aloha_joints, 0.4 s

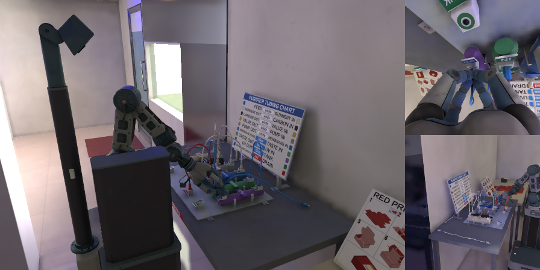R joints 7 106 4 147 1 -18 -44, 56 -401 93, -31 -68 -67, 46 -72 52, 4, tips 0 -9 159, 10 0 159, 0 14 158, -14 0 158. Torso joints 572. Base. Camera -972 126 728, 87 -38 -32, -40 -91 -2
[0.118, 1.852, 0.063, 2.562, 0.022, -0.318, -0.772, 0.02, 0.000, -0.009, 0.159, 0.010, 0.000, 0.159, 0.000, 0.014, 0.158, -0.014, 0.000, 0.158, 0.572, 0.000, 0.000, 0.000]

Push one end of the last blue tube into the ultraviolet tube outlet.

[0.042, 1.913, 0.070, 2.493, 0.033, -0.229, -0.760, 0.11, 0.000, -0.021, 0.157, 0.021, 0.000, 0.158, 0.000, 0.021, 0.158, -0.021, 0.000, 0.158, 0.573, 0.000, 0.000, 0.000]
